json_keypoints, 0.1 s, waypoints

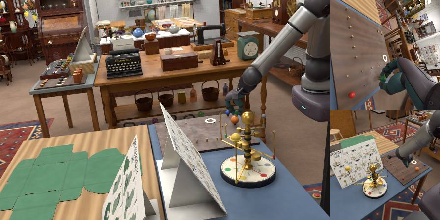R 427 -3 135, -24 -23 -94, 68 -74 1, 15, tips 15 30 124, 24 60 125, 6 62 125, -10 41 58, -22 41 52. Base. Camera 773 1422 736, -1 -93 -36, -99 5 -9
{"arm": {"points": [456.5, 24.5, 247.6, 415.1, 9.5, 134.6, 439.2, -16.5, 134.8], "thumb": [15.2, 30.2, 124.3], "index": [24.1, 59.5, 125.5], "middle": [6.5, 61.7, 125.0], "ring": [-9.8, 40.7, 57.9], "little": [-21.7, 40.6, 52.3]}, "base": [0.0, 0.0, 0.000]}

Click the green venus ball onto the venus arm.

{"arm": {"points": [477.1, 112.6, 289.9, 447.8, 82.7, 177.0, 465.7, 71.9, 177.1], "thumb": [16.1, 37.5, 121.8], "index": [23.3, 55.2, 124.7], "middle": [6.4, 58.5, 123.9], "ring": [-9.9, 42.6, 57.1], "little": [-21.3, 40.6, 52.1]}, "base": [0.1, -0.1, 0.000]}
